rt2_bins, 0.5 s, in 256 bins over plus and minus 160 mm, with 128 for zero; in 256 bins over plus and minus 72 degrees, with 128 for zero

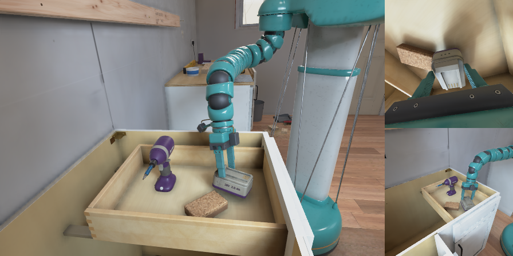R 733 116 77, 13 29 -95, -90 -38 -23, 72. Camera 1144 521 470, -53 -75 -40, -80 60 -5

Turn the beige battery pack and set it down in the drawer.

0 145 154 146 111 101 191 114
